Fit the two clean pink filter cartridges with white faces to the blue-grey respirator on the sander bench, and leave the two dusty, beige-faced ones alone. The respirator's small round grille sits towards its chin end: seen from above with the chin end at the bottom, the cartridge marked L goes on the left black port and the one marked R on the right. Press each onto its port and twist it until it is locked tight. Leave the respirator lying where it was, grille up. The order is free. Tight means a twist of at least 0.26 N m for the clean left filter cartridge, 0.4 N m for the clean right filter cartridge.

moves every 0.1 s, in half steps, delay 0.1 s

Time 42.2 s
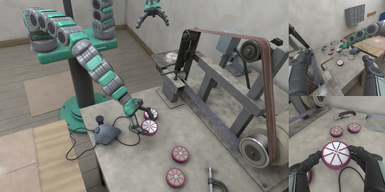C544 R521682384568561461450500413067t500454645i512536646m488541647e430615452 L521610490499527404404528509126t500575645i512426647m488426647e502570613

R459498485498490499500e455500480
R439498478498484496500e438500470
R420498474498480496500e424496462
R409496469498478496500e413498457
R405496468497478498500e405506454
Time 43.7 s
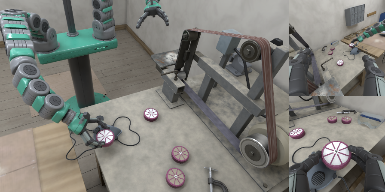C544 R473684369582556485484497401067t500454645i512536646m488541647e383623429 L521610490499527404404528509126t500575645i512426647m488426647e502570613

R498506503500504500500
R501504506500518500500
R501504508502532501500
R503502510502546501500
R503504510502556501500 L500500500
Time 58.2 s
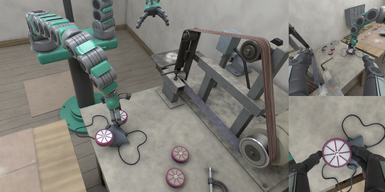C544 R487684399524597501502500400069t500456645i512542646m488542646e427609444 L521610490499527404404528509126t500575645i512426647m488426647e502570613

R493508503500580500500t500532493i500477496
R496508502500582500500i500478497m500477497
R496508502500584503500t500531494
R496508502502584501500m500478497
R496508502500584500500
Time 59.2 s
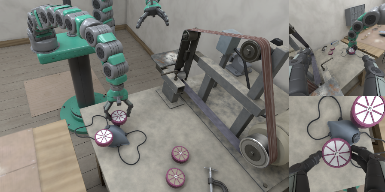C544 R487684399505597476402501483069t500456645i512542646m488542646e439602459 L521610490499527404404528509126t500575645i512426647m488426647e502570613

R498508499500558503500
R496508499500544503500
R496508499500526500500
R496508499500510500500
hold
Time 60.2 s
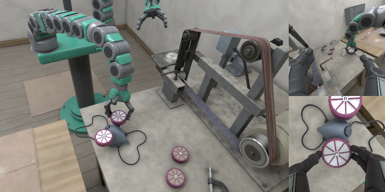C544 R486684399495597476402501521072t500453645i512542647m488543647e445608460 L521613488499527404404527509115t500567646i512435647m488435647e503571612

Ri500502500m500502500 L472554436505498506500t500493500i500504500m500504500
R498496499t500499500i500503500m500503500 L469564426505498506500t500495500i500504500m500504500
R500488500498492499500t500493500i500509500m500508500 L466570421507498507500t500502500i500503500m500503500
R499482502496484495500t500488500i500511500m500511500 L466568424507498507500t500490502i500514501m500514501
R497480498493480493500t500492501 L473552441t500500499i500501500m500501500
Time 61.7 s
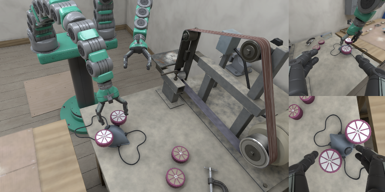C544 R481676389527591470411511455095t500443645i512555647m488556647e427592457 L504649447496537407401513509095t500557645i512445647m488445647e515598571

R477504449481426492500 L471562427505498506500
R476506451480426490500 L471564427505498506500
R475508453477424488500e440536440 L469566426505498506500
R478508452474426489500e446546439 L470564425505496506500
R481504454474432489500 L467566422505496506500
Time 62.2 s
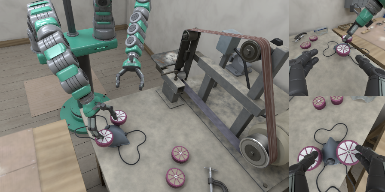C544 R476678376551584481458504409095t500443645i512555647m488556647e410598443 L496665428494541409401506509095t500557645i512445647m488445647e511606548

R486506465480440490500 L470564425505496506500
R489506475486456492500 L472558433504496508500
R493502485491474496500 L482550446504496508500
R499502494497488498500 L491538464503496507500
L497518476502498501500
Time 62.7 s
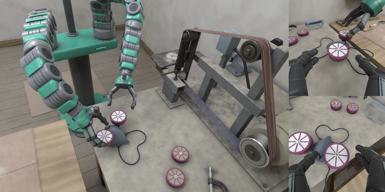C544 R473678369562578492496492400095t500443645i512555647m488556647e404611432 L488680411493545411400501508095t500557645i512445647m488445647e500613527

L501510488
hold
hold
hold
L500500500
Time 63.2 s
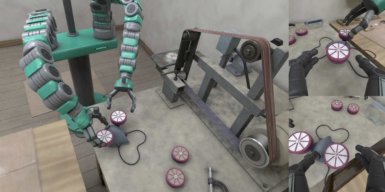C544 R473678369562578492497492400095t500443645i512555647m488556647e403612431 L488681409493545411400500507095t500557645i512445647m488445647e498613522

Rt500502500i500499500m500499500 Lt500498500i500501500m500501500
R501504498503500502500t500508500i500494500m500493500 L499504487t500492500i500507500m500507500
R500510497508498506500t500512500i500489500m500488500 L498508469t500487500i500512500m500512500
R500518497510496507500t500510500i500489500m500488500 L495516459t500490500i500512500m500512500
R498528499510496507500t500507500i500489500m500489500 L494520461t500494500i500511500m500511500
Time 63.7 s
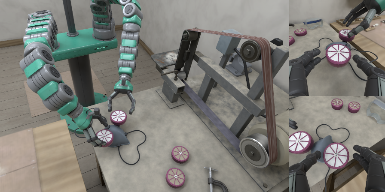C544 R473680369560580495498496400078t500452645i512547647m488547647e404614430 L488682405493546411400500507077t500547645i512453647m488453647e496611517

R500524500508498506500t500504500i500495500m500495500 L494522474t500508500i500505500m500505500
R500524500t500500501i500495500m500499500 L496518485t500505500i500501500m500501500
R500522503t500499501m500496500 L497514493t500488499i500509499m500512499
Rm500494500 L497512498t500470496i500521497m500523496
R500510500t500504500m500494500 Lt500464493i500528495m500530494
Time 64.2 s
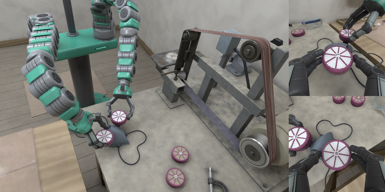C544 R473684369558582499499500400072t500452646i512540646m488543647e406623426 L488686400494545411400501507071t500547645i512460646m488458646e492612510

Rt500506500i500498500 Lt500466493
Rt500507500i500498500m500494500 L497512500t500463491i500531493m500534492
Rt500508500i500497500
R499510502502510501500m500493499e508492513 L492512504t500464492i500530494m500533493
R500510503502524501500t500509499i500496500e512464531 L484512506
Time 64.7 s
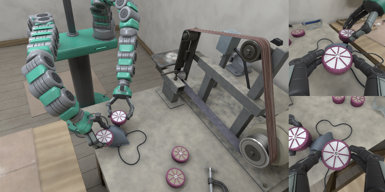C544 R473684369558581499499499400071t500452646i512539646m488542647e406623427 L487686400494545411400502507068t500545645i512461645m488458646e492613510

R499510504502538501500t500511499i500495500m500492499e513446544 L474514509t500466492i500527494m500533493e493504503
R501510506502548501500t500514499i500491500m500488500e511440550 L467514511t500468493i500526495m500532494e492502501
R501510508503556502500t500515499i500489500m500487500 L465514512t500470493i500525495m500531494e491498499
R501510508503560502500t500516498m500486499 L460514511t500472494i500525496m500531494e489494495
R503510510502562501500t500517498i500488499 L454514509m500531494e484490488
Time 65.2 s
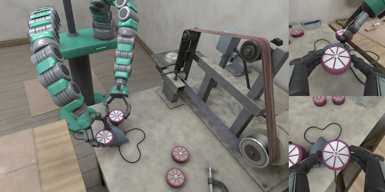C544 R473684369553581477461500408070t500453645i512539646m488541647e408610437 L483685401495544410400503507067t500542645i512461646m488455647e490614511

R503510510502564501500 L453514508t500474495i500524496m500531495e479488485
R504510508503562500500t500519498i500487499m500484498 L452514505t500475495m500531495e477490484
R504510508503560500500 L454514502
R504510508503558500500t500521498i500485499m500483498 L454514499
R504510505503558500500 L454514496
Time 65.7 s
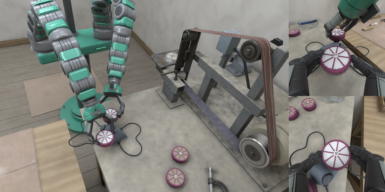C544 R474684370532581451417499445069t500454645i512539646m488542647e419600450 L474686403496544410400503506067t500541645i512460646m488454647e485609508

R504510505504558501500t500522497i500484498m500481497 L454514492
R504510505503560500500t500524497i500484498 L455514490503504507500
R502510504503554500500 L458512487503514507500
R503510502501546498500t500526496i500483498m500480497 L464512484503522507500e514526498
R502510501502540497500 L482512487503526507500e521516491
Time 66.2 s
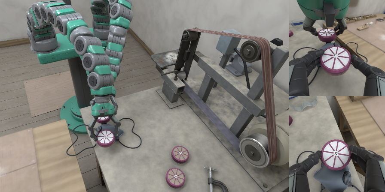C544 R475684370508582443401499485069t500453645i512538646m488541646e431603455 L467686401491545411401503512067t500541645i512461646m488454647e481609506

R502510504501534498500t500527495i500481497m500478496 L490510490503528507500e517500476
R500510503501532498500t500528495 L495512494504528505500
R500510503501532498500t500529495i500480497m500477496 L496514495504530505500
R500510503502534497500t500530495m500476496 L495514494501530506500
R502510504501534498500 L495514494504532505500
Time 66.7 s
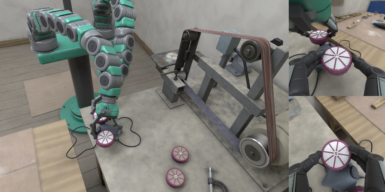C544 R475684370491581442401499514069t500454645i512538646m488541646e439610456 L466686401471545415406503533067t500543645i512462645m488457646e486608503

R503510502501532498500t500532494i500479497m500475496 L493512493504532505500
R505510503502530497500 L492514494504530505500
R504510505502522497500t500533493i500477496m500473495 L491514496504520505500
L488514496504512505500
Rt500534492i500474494m500470493
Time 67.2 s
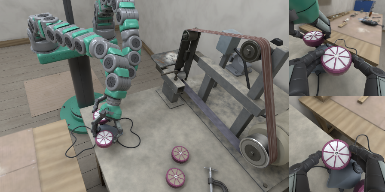C544 R474684369479582446406499535068t500454645i512538646m488541647e446623453 L467686401457545422413503550067t500543645i512461645m488456646e489608497

R505510506
Rt500526496i500480496m500477496 Lt500481497i500517498m500522497
Rt500509500i500493500m500492500 L489512495t500494500i500506500m500508500
R505508506t500499500i500501500m500501500 Lt500501500i500500501m500500501
R505506506t500499500i500501500m500501500 L489508495t500502500i500500501m500500501
R505504506t500499500i500502500m500502500 L492506494t500503500i500499501m500500501
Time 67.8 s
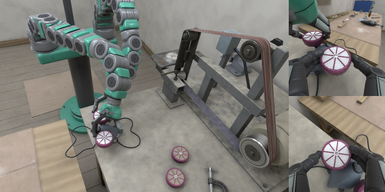C544 R474684369479582446406499535070t500453645i512539646m488542647e447624453 L466686401456545422414502550069t500543645i512460644m488453646e489608497

R505502506t500498500i500501500m500502500 L493504493t500503500i500499501m500501500
R502498501t500495500i500505500m500506500 L498502496t500506500i500494502m500497500
R500490500500496497500t500490500i500514500m500511500 L500496503t500510500i500485502m500491499
R500480500501490496500t500489500i500519499m500513499 L508488513t500513500i500479502m500486499
R496464499505482493500t500494500i500512500 L519472528i500478501m500490500
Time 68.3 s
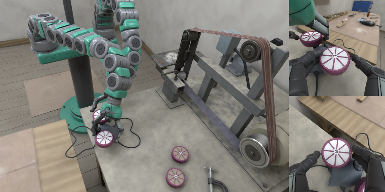C544 R475684370480582446406500535084t500447645i512547647m488549647e446622454 L465685401454545424414501552081t500550645i512456645m488448647e489607497

R492452497506474492500i500504500 L531456547t500505500i500490500m500498500
R474450496507468490500 L533456561i500501500m500503500
R462454495508464489500 L530462568i500505500
R447454492509460487500 L528464571i500505500
R440454491510456485500 L528470574e534462566
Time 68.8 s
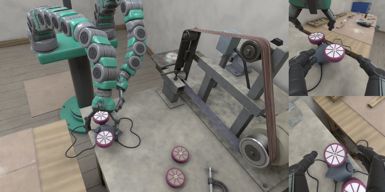C544 R471673369498585448401505512100t500441645i512559646m488558646e433601454 L472677413454545424415500552102t500559645i512439646m488441646e495598508

R434458489510456485500 L523476568
R444462492508460489500 L518480547
R459470492506468492500 L510490527
R471480496505480493500 L503496512
R482490497502488497500
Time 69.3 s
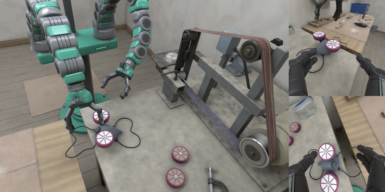C544 R457663368524588458404516478100t500441645i512559646m488558646e409586449 L477671428454545424415500552100t500559645i512442646m488441646e500591520

hold
hold
hold
hold
hold
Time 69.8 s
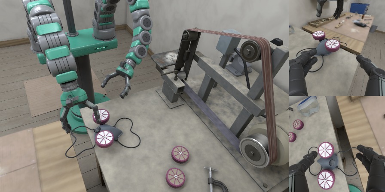C544 R455662367528588460405518473100t500441645i512559646m488558646e406585448 L477671428453546424415500552100t500559645i512442646m488441646e500591521

hold
hold
hold
hold
hold
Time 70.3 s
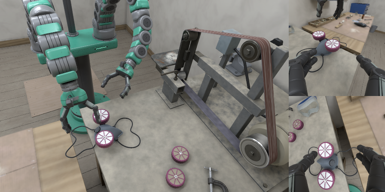C544 R455662367528588460405518473100t500441645i512559646m488558646e406585448 L477671428453546424415500552100t500559645i512442646m488441646e500591521

done
